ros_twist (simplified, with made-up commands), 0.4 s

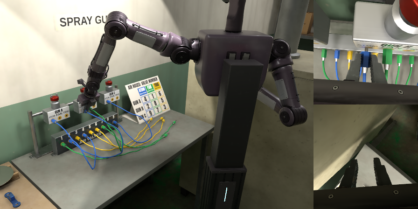R 351 -177 215, 45 6 -89, -89 12 -44, 28. L 245 704 228, 34 33 -88, 71 -71 0, 16. Base. Camera -1104 418 846, 91 -8 -40, -7 -100 3

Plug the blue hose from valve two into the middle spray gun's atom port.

right_twist: {linear: {x: 0.001, y: 0.001, z: 0.000}, angular: {x: 0.00, y: 0.00, z: 0.00}}
right_gripper: {position: 0.028}
left_twist: {linear: {x: 0.007, y: 0.009, z: -0.003}, angular: {x: 0.00, y: 0.00, z: 0.00}}
left_gripper: {position: 0.000}
cmd_vel: {linear: {x: 0.000, y: 0.000}, angular: {z: 0.000}}
